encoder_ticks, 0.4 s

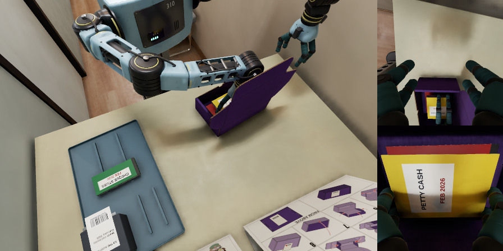R joints 92 -4 -100 67 96 -82 -14, 469 86 53, -1 0 -100, 9 100 -1, 112, tips 19 -76 125, 19 78 124, -19 78 124, -19 -76 124. L joints 88 65 -71 97 91 -107 -152, 474 343 179, 0 0 -100, 100 -7 0, 80, tips 19 48 131, 19 -48 131, -19 -48 131, -19 48 131. Torso joints 640. Base. Camera 716 -313 706, -40 26 -88, 60 80 -3
3100,2003,914,2815,3145,1113,1884,112,19,-76,125,19,78,124,-19,78,124,-19,-76,124,3048,2786,1240,3157,3083,828,322,80,19,48,131,19,-48,131,-19,-48,131,-19,48,131,640,0,0,2048

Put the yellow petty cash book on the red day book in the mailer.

3080,1996,885,2804,3139,1146,1880,112,19,-62,131,19,56,132,-19,59,132,-19,-57,132,3051,2784,1241,3154,3085,824,321,80,19,48,131,19,-48,131,-19,-48,132,-19,48,130,637,0,0,2048
